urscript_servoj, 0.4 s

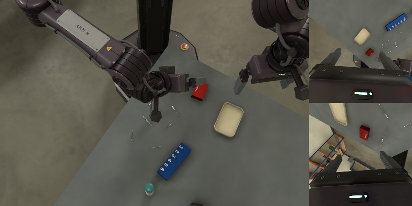R joints 86 30 -87 77 -71 40 -20, 499 -7 139, -33 65 -68, -39 -75 -53, 110. L joints 128 6 -136 58 -78 53 131, 609 147 276, 0 0 -100, 0 -100 0, 110. Torso joints 726. Camera 884 -172 933, -38 7 -92, 15 99 2
servoj([1.4927, 0.5253, -1.5179, 1.3429, -1.2360, 0.6916, -0.3532]) # right
rq_move(0) # right
servoj([2.2390, 0.1090, -2.3780, 1.0177, -1.3668, 0.9187, 2.2933]) # left
rq_move(0) # left
set_torso([0.726])

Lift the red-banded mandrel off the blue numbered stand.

servoj([1.7272, 0.3857, -1.8037, 1.2970, -1.2198, 0.6713, -0.5723]) # right
servoj([2.2425, 0.1049, -2.3823, 1.0122, -1.3713, 0.9269, 2.2870]) # left
set_torso([0.724])
